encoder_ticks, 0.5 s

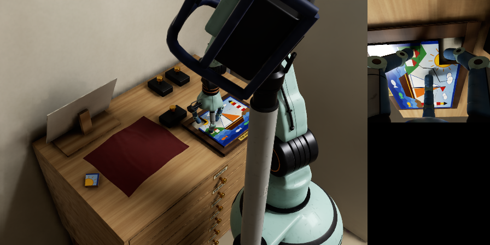R joints 16 21 127 3 28 16, 362 -106 42, -1 1 -100, 82 -57 -1, 59, tips 0 -38 147, 32 19 147, -32 19 147. Torso joints 314. Base. Camera -316 697 1027, 52 -51 -69, -70 -71 0
2232,2290,3492,2083,2366,2229,59,0,-38,147,32,19,147,-32,19,147,314,0,0,2048

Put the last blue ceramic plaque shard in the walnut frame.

2093,2274,3481,2059,2389,2519,62,0,-39,147,33,20,147,-33,19,146,314,0,0,2048
